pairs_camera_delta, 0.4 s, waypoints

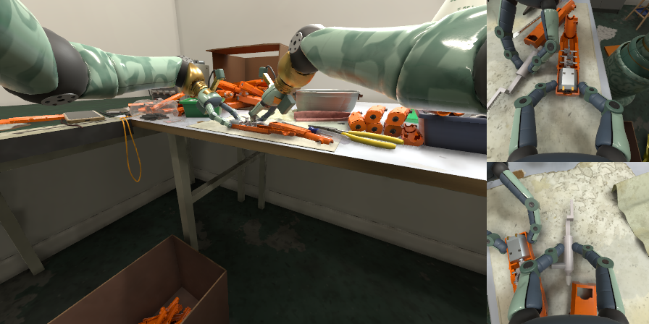R 29 -93 432, -44 48 76, 76 -25 59, 7, tips 0 -9 96, 0 9 97. L -22 -83 407, 68 71 -19, -56 32 -77, 21, tips 0 16 96, 0 -16 96. Head 32 23. Camera 95, 0 -92 -39

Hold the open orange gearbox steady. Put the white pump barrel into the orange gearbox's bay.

R: position x=+1 y=-14 z=-8 rotation rx=-0.1 ry=-0.5 rz=-0.2 grip=-7 thumb thumb_x=+0 thumb_y=+4 thumb_z=-1 index index_x=+0 index_y=-6 index_z=-2 | L: grip=-15 thumb thumb_x=+0 thumb_y=-12 thumb_z=-4 index index_x=+0 index_y=+18 index_z=-7
